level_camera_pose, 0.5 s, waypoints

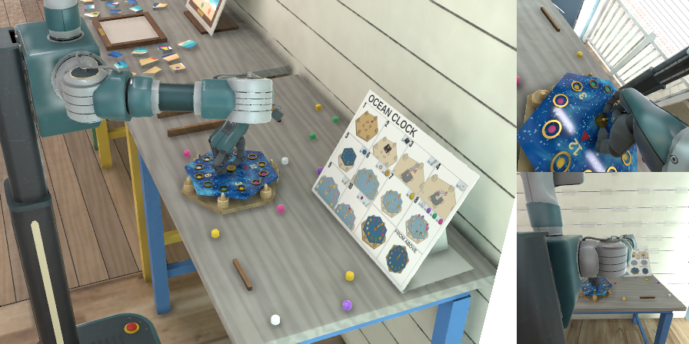R -74 1008 1535, 0 100 1, -72 1 -69, 18, tips 12 25 107, 18 70 108, 6 45 63, -10 43 56, -22 42 51. Base. Camera 1049, 0 55 83, 100 0 0
R482752634500600501428501431018t500500500i500500500m500500500r500500500l500500500 B500500500

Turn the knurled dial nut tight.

R481752633499600500499500400018t505500500m500498510r500497507l501496508
